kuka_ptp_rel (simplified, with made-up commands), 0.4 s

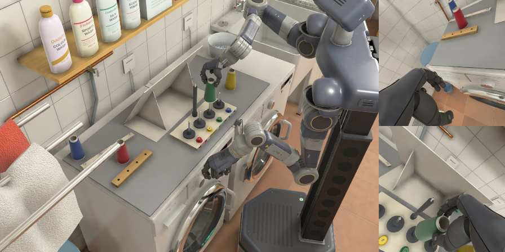R joints 32 97 -90 111 61 -96 104, 472 -121 220, 0 1 -100, 90 -44 0, 33, tips 15 23 124, 24 71 125, 6 71 125, -10 43 55, -22 42 50. L joints 2 2 12 129 -4 -94 4, 390 283 110, 0 0 -100, -94 -34 0, 51, tips 15 -14 124, 24 -80 125, 7 -80 125, -10 -40 66, -21 -39 60. Torso joints 636. Base. Camera 339 1181 1229, 12 -71 -70, -98 -17 0

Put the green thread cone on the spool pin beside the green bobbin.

R: PTP_REL {A1 -0.47, A2 -1.08, A3 -1.27, A4 -0.02, A5 -1.34, A6 0.42, A7 0.77}
R: GRIP(18.4)
L: PTP_REL {A1 0.00, A2 0.05, A3 0.00, A4 -0.02, A5 -0.01, A6 -0.04, A7 -0.01}
L: GRIP(50.3)
